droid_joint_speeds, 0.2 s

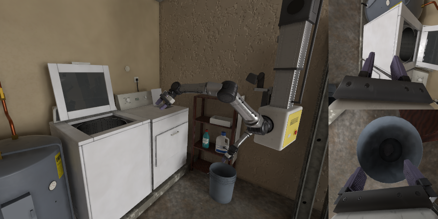R joints 53 26 -115 77 -152 39 96, 470 -154 495, 36 9 -93, -2 -99 -10, 94. L joints -10 134 -9 73 -77 53 105, 484 734 1238, 38 60 -70, 81 15 57, 42. Torso joints 251. Base. Camera -393 1304 1465, 80 -55 -24, -57 -82 0

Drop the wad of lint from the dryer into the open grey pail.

done
